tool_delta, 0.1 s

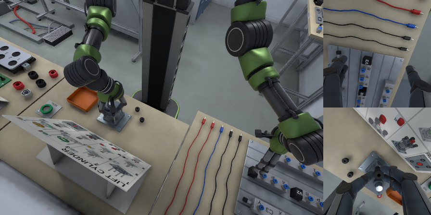R -135 598 380, -6 100 -2, -94 -6 -35, 13, tips 0 -14 145, 12 15 146, -12 17 146. L 435 586 224, 0 100 0, 36 0 93, 126, tips 0 75 145, 12 -74 147, -12 -74 147. Base. Camera 726, 9 82 56, 99 -10 0

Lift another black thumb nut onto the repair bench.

R500501486500500501487t500507498i500494498m500495498 L500500500 B500500500
